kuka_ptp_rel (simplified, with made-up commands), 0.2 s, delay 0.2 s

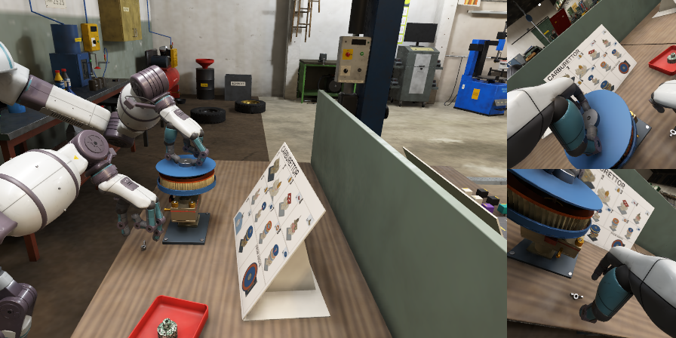R joints 72 45 -67 126 28 -97 81, 615 -121 67, -1 0 -100, 97 -23 -1, 43, tips 22 14 153, 21 100 154, 9 55 93. L joints 72 27 -43 112 39 -93 33, 719 30 203, 2 0 -100, -93 36 -2, 21, tips 24 -29 134, 25 -85 135, 9 -56 79. Torso joints 496. Base. Camera 867 -919 578, 5 93 -38, 100 -4 3

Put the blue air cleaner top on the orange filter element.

R: PTP_REL {A1 -0.24, A2 -0.05, A3 -0.14, A4 -0.21, A5 -0.32, A6 0.27, A7 0.02}
R: GRIP(23.3)
R: SET_thumb({thumb_x 0.0, thumb_y 4.9, thumb_z 0.0})
L: PTP_REL {A1 -0.05, A2 0.04, A3 0.00, A4 0.02, A5 -0.01, A6 0.05, A7 0.00}
L: GRIP(6.1)
